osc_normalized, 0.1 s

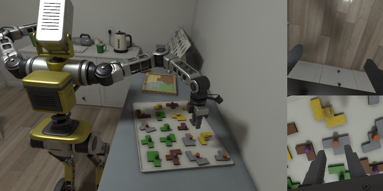R -73 -673 119, 3 -14 -99, -98 -21 0, 34. L 469 254 195, 0 0 -100, 0 100 0, 110. Base. Camera -693 -462 644, 84 5 -54, 9 -99 4

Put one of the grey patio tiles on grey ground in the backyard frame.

[-0.088, -0.127, -0.054, -0.047, -0.011, -0.084, 0.39, 0.000, 0.000, 0.000, 0.000, 0.000, 0.000, -1.00, 0.000, 0.000, 0.000]
